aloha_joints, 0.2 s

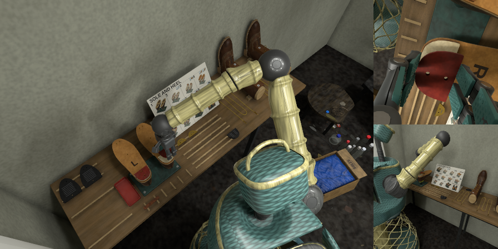R joints 130 6 71 112 -55 -65 -19, 494 203 216, 0 0 -100, 94 34 0, 52. Torso joints 613. Base. Camera -57 279 1299, 51 -17 -84, -35 -94 -3
[2.273, 0.110, 1.235, 1.962, -0.954, -1.141, -0.324, 0.46, 0.613, 0.000, 0.000, 0.000]

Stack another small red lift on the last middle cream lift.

[2.260, 0.091, 1.226, 1.964, -0.972, -1.115, -0.306, 0.39, 0.613, 0.000, 0.000, 0.001]
